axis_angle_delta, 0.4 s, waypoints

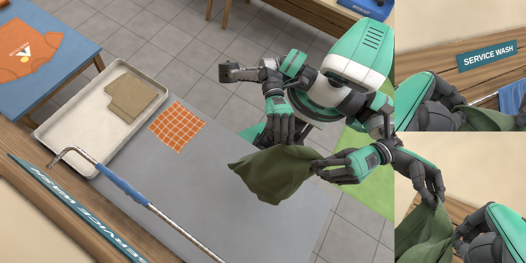R 540 -101 611, 61 56 -56, 54 21 81, 0, tips 14 50 120, 22 59 126, 4 50 123, -12 49 122, -27 51 109. L 581 -5 654, 30 -61 -74, -85 18 -50, 0, tips 13 -47 121, 22 -54 125, 2 -55 125, -12 -48 122, -27 -50 109. Base. Camera 925 -212 1234, -37 -18 -91, -56 83 6

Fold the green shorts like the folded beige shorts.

right position: -0.1 0.0 0.0; thumb: 0.6 2.6 -1.6; index: -0.2 -2.5 -1.1; middle: 0.0 -0.5 -0.3; ring: 0.0 0.0 0.0; little: 0.0 0.0 0.0
left position: -0.1 0.0 0.0; thumb: 0.7 -2.9 -1.8; index: -0.3 2.1 -1.1; middle: 0.2 1.2 -0.6; ring: 0.0 0.0 -0.1; little: 0.0 0.0 0.0
base: 0.0 0.0 0.0
